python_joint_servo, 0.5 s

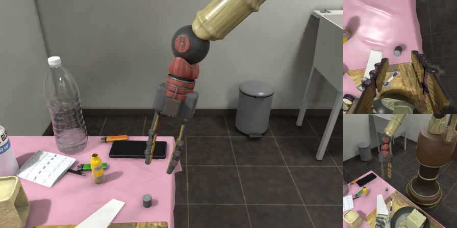R joints -38 13 78 44 28 35 -107, 507 461 119, 0 34 -94, -83 -52 -19, 44. Torso joints 302. Camera 73 832 595, 62 -58 -52, -69 -72 -1
arm.servo_j([-0.655, 0.226, 1.357, 0.773, 0.484, 0.616, -1.874])
arm.gripper.move(0.044)
torso.move(0.302)

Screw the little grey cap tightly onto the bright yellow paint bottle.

arm.servo_j([-0.747, 0.416, 1.224, 0.661, 0.169, 0.737, -2.152])
